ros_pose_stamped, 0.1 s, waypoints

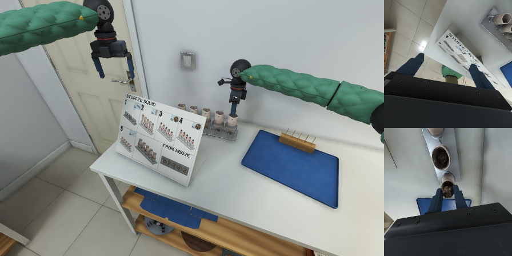R 872 -209 161, -1 0 -100, 94 -34 -1, 27. L 806 300 374, 0 0 -100, 0 -100 0, 110. Base. Camera 153 2 636, 77 0 -63, 0 -100 0
right_pose: {position: {x: 0.8722, y: -0.2087, z: 0.1605}, orientation: {x: -0.817, y: -0.576, z: 0.003, w: 0.001}}
right_gripper: {position: 0.0268}
left_pose: {position: {x: 0.8061, y: 0.3000, z: 0.3738}, orientation: {x: -1.000, y: 0.000, z: 0.001, w: 0.000}}
left_gripper: {position: 0.1100}
base: {forward: 0.0000, left: 0.0000, turn_left: 0.000}

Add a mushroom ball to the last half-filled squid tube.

right_pose: {position: {x: 0.8718, y: -0.2100, z: 0.1500}, orientation: {x: -0.819, y: -0.574, z: 0.003, w: -0.001}}
right_gripper: {position: 0.0256}
left_pose: {position: {x: 0.8060, y: 0.2995, z: 0.3740}, orientation: {x: -1.000, y: 0.000, z: 0.000, w: 0.000}}
